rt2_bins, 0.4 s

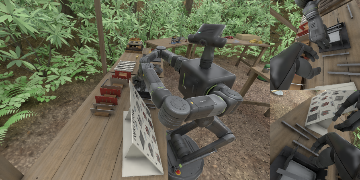R 341 -217 85, 1 5 -100, 35 93 5, 15, tips 15 31 125, 23 61 126, 6 60 125, -10 41 59, -22 41 53. L 395 -113 164, 0 -1 -100, -11 99 -1, 24, tips 15 -28 124, 24 -66 125, 6 -66 125, -10 -41 66, -21 -39 59. Base. Camera 577 595 644, -17 -81 -56, -98 18 4

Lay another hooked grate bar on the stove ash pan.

0 135 151 113 126 127 130 220 128 129 128 128 128 128 128 128 128 128 128 131 128 127 132 128 128 128 128 128 128 192 128 128 128 128 128 128 128 128 128 128 128 128 128 128 128 128 128 128
